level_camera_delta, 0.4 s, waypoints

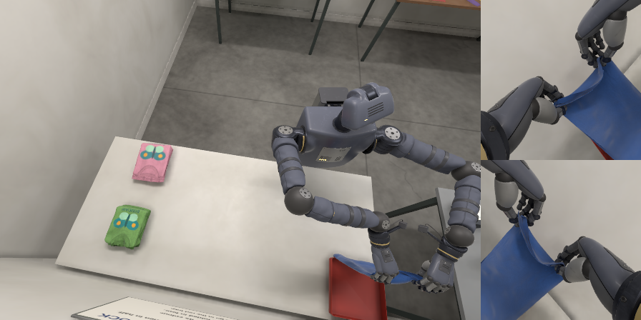R 533 938 -42, 2 91 -41, 20 -41 -89, 0, tips 15 44 123, 21 57 125, 4 57 125, -13 53 122, -27 55 110. L 670 940 -66, -16 91 -37, 49 40 77, 0, tips 16 -43 122, 21 -57 125, 4 -58 124, -12 -55 122, -28 -56 109. Base. Camera 1298, 0 91 42, 100 -1 0

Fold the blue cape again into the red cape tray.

R496519476497500500500t501508497i499492497m500498499r500501500l500500500 L495519476496500501500t500495498i500506498m500501500r500499500 B500500500
